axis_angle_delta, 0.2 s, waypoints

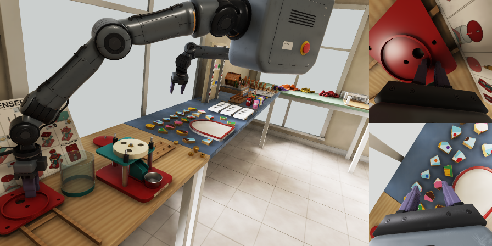R 626 27 222, 36 -10 -93, -25 -97 0, 57. L 131 795 34, 0 0 -100, 96 -26 0, 22. Base. Camera -614 739 550, 79 -51 -35, -50 -86 12

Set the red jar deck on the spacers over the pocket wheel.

right position: 0.0 0.0 0.0
left position: 0.0 0.0 -0.1; rotation: 0.66 -0.51 -0.55 0.1; gripper: 0.0
base: 0.0 0.0 0.0
